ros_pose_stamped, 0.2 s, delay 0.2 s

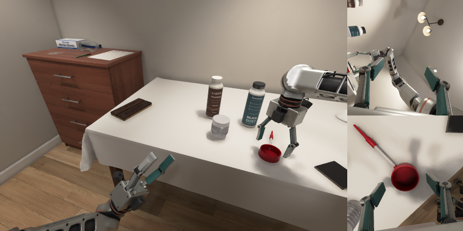R 550 -600 59, 1 0 -100, -99 -10 -1, 104. L 595 -161 123, 0 -73 68, -39 63 67, 104. Camera 232 -37 509, 78 -35 -52, -41 -91 0
right_pose: {position: {x: 0.5499, y: -0.5997, z: 0.0590}, orientation: {x: -0.742, y: 0.670, z: -0.001, w: 0.003}}
right_gripper: {position: 0.1037}
left_pose: {position: {x: 0.5954, y: -0.1610, z: 0.1230}, orientation: {x: 0.390, y: -0.079, z: 0.184, w: 0.899}}
left_gripper: {position: 0.1035}

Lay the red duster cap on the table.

right_pose: {position: {x: 0.5496, y: -0.5994, z: 0.1384}, orientation: {x: -0.742, y: 0.670, z: 0.000, w: 0.002}}
left_pose: {position: {x: 0.5953, y: -0.1611, z: 0.1223}, orientation: {x: 0.390, y: -0.079, z: 0.184, w: 0.899}}
